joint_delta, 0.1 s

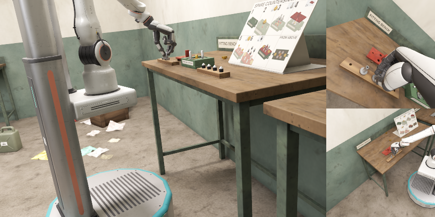R joints -25 -9 128 -55 44 61, 531 135 924, 4 -1 -100, 96 -29 4, 3, tips 22 53 176, 34 78 178, 9 76 177, -14 57 89, -30 57 79. Torso joints 400. Base. Camera -375 -1227 1058, 50 82 -28, 83 -55 -11

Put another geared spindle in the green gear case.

R500500500500500500497t501506498i499495498m500497499r500501496l500501497 B500500500
